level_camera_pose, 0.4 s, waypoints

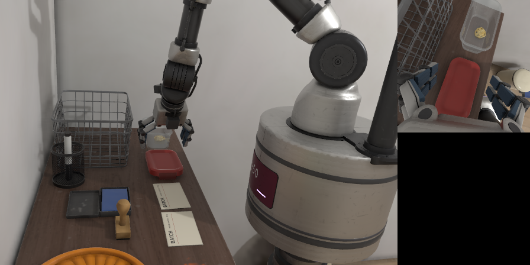R -64 440 1036, -14 90 42, 95 -1 32, 116. Camera 509, 4 36 93, 100 -10 0
R484610509486590542595499532116

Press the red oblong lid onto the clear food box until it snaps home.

R485616506489589543597500524116
